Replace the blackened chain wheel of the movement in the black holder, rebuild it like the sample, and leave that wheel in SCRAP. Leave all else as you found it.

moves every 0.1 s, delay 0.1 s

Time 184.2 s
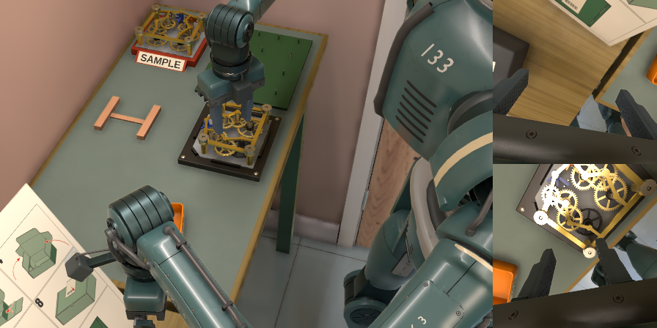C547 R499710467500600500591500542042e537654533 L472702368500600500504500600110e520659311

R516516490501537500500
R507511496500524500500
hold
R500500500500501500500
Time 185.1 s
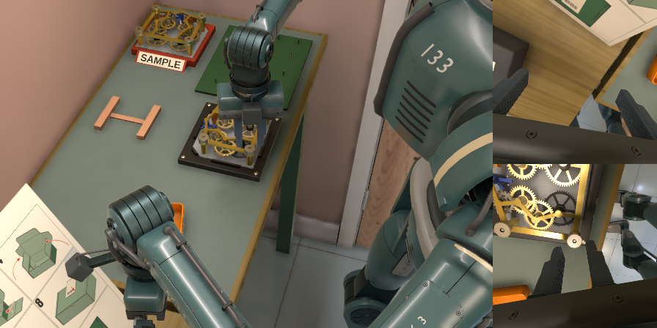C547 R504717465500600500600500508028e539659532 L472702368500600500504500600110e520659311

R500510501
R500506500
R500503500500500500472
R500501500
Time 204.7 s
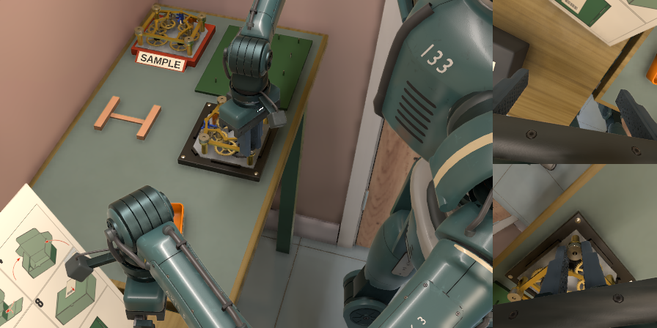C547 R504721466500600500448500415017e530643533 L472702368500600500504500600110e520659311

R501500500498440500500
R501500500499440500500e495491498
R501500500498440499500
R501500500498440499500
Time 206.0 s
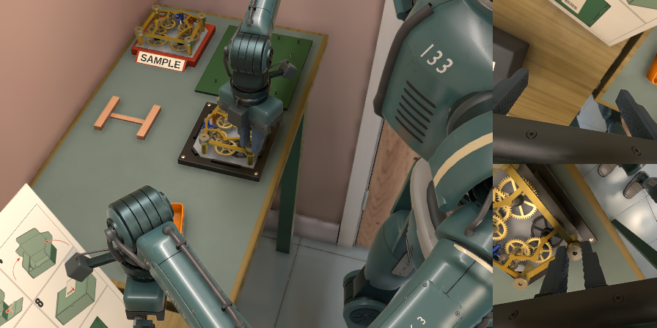C547 R504718466500600500576500435017e528636532 L472702368500600500504500600110e520659311

R503489524501544500500
R505492537501554500500
R507495547501555500500
R508499551501555500500
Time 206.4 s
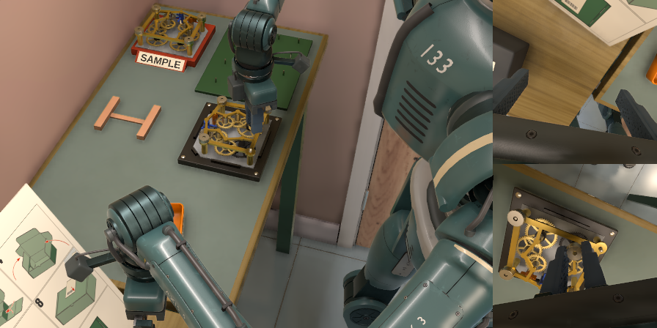C547 R506714478500600500524500403017e538635539 L472702368500600500504500600110e520659311

R508502551501556500500
R507504551501556500500
R507507551501556499500
R507511551501556499500
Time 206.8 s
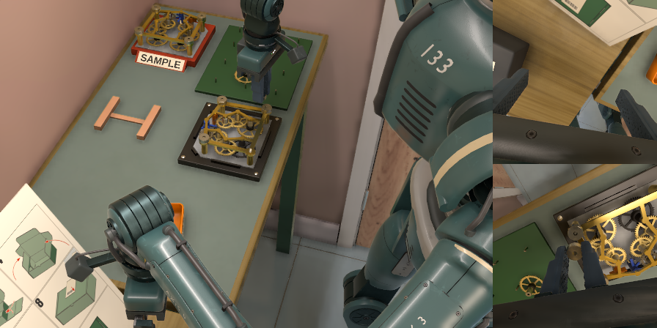C547 R510716504500600499435499424017e564632549 L472702368500600500504500600110e520659311

R507515549502555499500
R506520544502555499500
R505524538501556500500
R504524526501556500500
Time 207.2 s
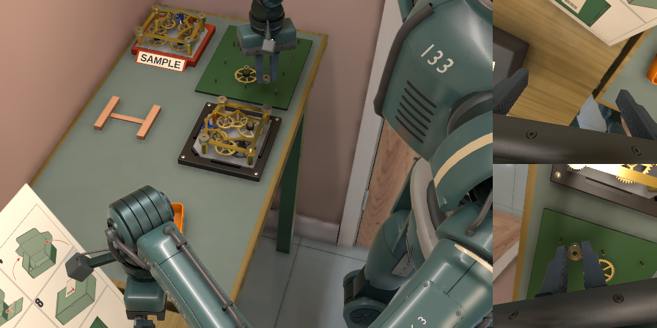C547 R513724523500600499400500496017e573631550 L472702368500600500504500600110e520659311

R502522513502552499500
R500516504501533499500
R500510501
R500505500
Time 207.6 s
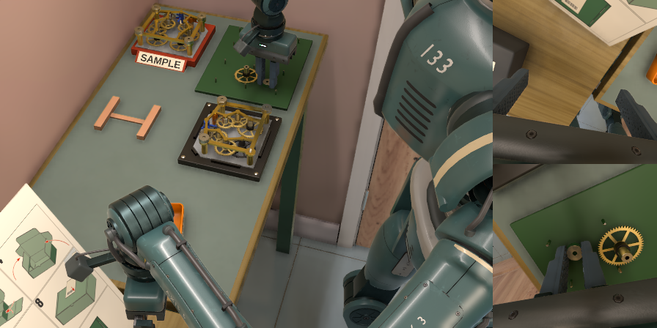C547 R514732527500600499411500545017e572633550 L472702368500600500504500600110e520659311

hold
hold
hold
R500501499500500500511
hold
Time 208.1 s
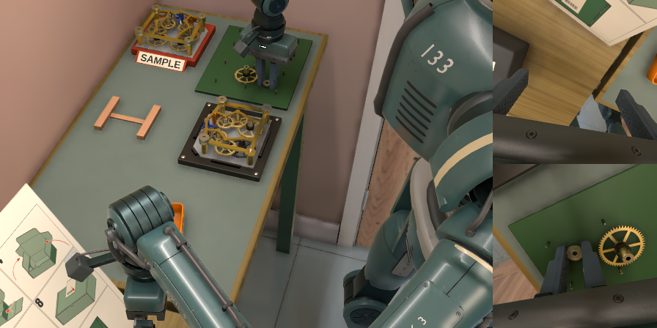C547 R514732527500600500411500545017e572633550 L472702368500600500504500600110e520659311

hold
hold
R500496500
R500490500
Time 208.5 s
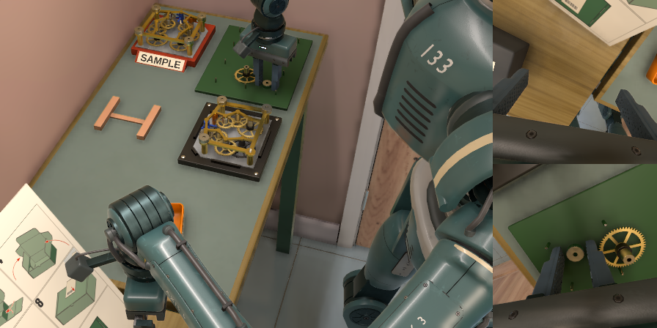C547 R514731527500600500411500545028e572633550 L472702368500600500504500600110e520659311

R499485499500511500500
R498482498501530499500
R494479494501544499500
R489478487501548499500
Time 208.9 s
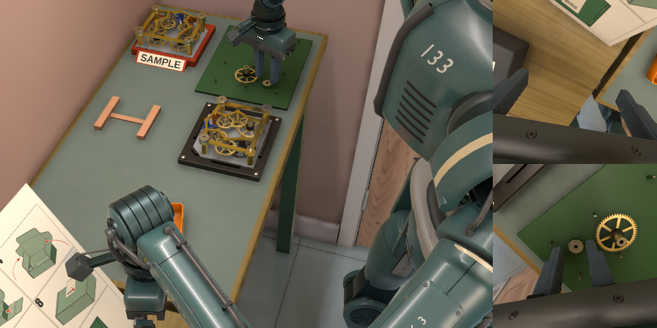C547 R513724526500600500434500575028e574631550 L472702368500600500504500600110e520659311

R484479482501549499500
R481483479501549499500
R479486478501549500500
R478490477502549500500
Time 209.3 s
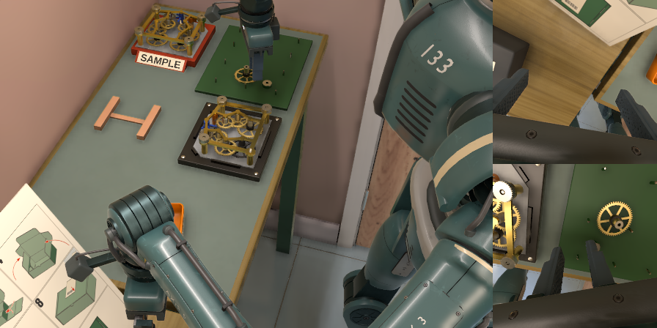C547 R505716517500600500501500600028e568633550 L472702368500600500504500600110e520659311

R478493476501549499500e471505494
R478495476501550499500
R478497477502550500500
R479501476501549500500
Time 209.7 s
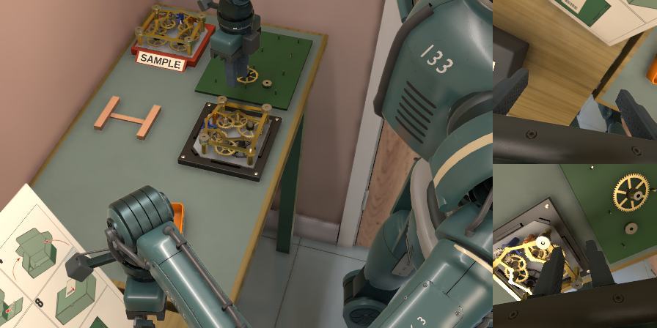C547 R495713507500600500567500574028e555635547 L472702368500600500504500600110e520659311

R483504481501549500500
R488507487501550500500
R493507493501539500500e491503496
R497503497500519500500
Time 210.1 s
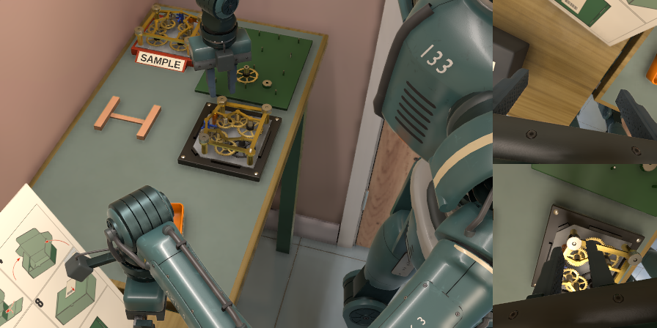C547 R489716500500600500599500515028e547638544 L472702368500600500504500600110e520659311

R499500499
hold
hold
R502506502
R503511504
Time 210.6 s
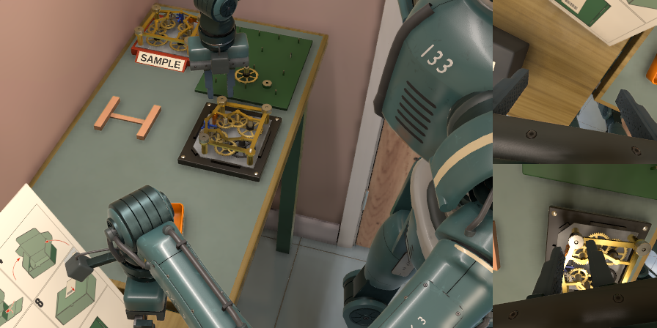C547 R489716500500600500599500511028e547638544 L472702368500600500504500600110e520659311

R502511503
R500508501
R499506500
R500503500500500500471
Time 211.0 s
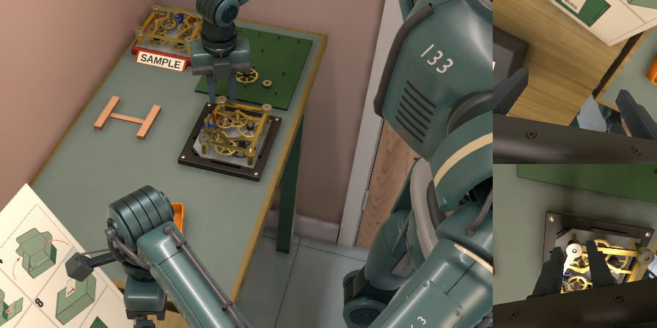C547 R490720501500600500599500511028e547640543 L472702368500600500504500600110e520659311

R500501500
hold
hold
R500500500500496500500
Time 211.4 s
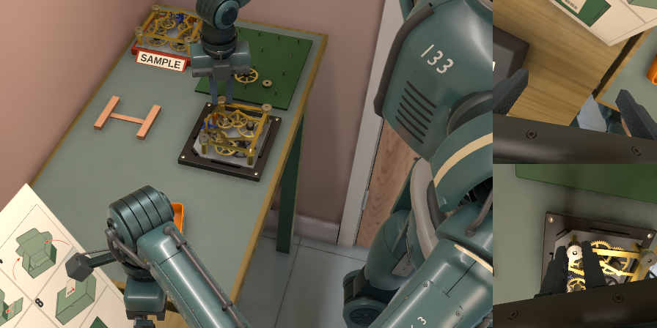C547 R490721501500600500599500511018e547640543 L472702368500600500504500600110e520659311

R500500500500475500500
R500500500499453501500
R500500500499442501500e499496500
R500500500498440500500
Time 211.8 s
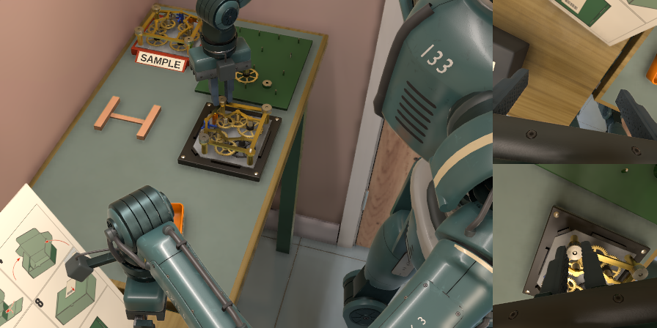C547 R490721501500600500584500554017e547639543 L472702368500600500504500600110e520659311

R500500500498440500500
R500500500498440501500
R500500500498439501500e499497500
R500500500498439500500
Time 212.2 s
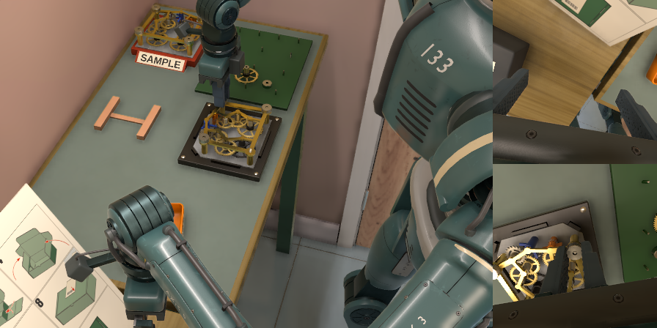C547 R490721501499600500510500599017e547638543 L472702368500600500504500600110e520659311

R500500500498440500500
R500500500498440500500
R500500500498440500500e499497500
R500500500498440500500
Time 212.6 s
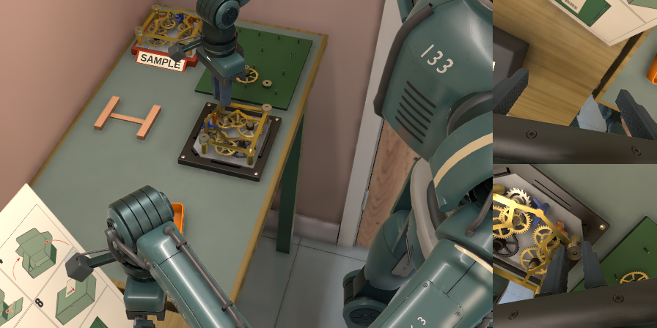C547 R490721501500600500429500570017e546638543 L472702368500600500504500600110e520659311

R500500499498440500500
R501500499498440500500e499497500
R501501499498439500500
R501501500498439500500
